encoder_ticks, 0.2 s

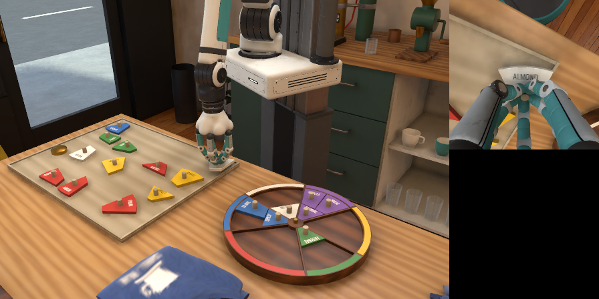R joints -36 26 136 10 17 -56, 345 227 43, -1 6 -100, 13 99 6, 7, tips 0 -11 146, 12 -4 147, 8 10 146, -7 9 147, -10 -3 146. Torso joints 758. Base. Camera 803 1179 637, -40 -79 -47, -88 47 -3
1635,2342,3592,2165,2240,1413,7,0,-11,146,12,-4,147,8,10,146,-7,9,147,-10,-3,146,758,0,0,2048

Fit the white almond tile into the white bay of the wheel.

1630,2306,3597,2149,2271,1434,0,0,1,139,-7,2,134,-3,-5,135,4,-7,135,7,3,134,758,0,0,2048
